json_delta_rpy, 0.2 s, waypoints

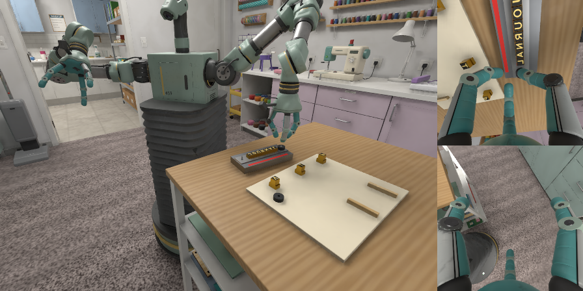R 418 -221 1026, 61 31 -73, 10 -95 -31, 142, tips 0 -82 147, 71 41 147, -71 41 147. L 235 481 878, 0 1 -100, -35 -94 -1, 26, tips 0 24 146, 21 -10 146, -12 -10 143. Base. Camera 946 503 1166, -85 -31 -43, -34 94 -1

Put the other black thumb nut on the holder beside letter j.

{"right": {"position": {"x": 0.8, "y": 1.0, "z": -0.2}, "rotation": {"roll": 0.0, "pitch": 0.1, "yaw": 0.0}}, "left": {"position": {"x": 47.2, "y": 3.2, "z": -0.4}, "rotation": {"roll": 0.0, "pitch": 0.1, "yaw": 28.5}, "grip": 0.22, "thumb": {"thumb_x": 0.0, "thumb_y": -0.5, "thumb_z": 0.0}, "index": {"index_x": 0.0, "index_y": -1.4, "index_z": 0.9}, "middle": {"middle_x": -7.2, "middle_y": -1.3, "middle_z": 3.5}}, "base": {"forward": 0.1, "left": 0.0, "turn_left": 0.0}}
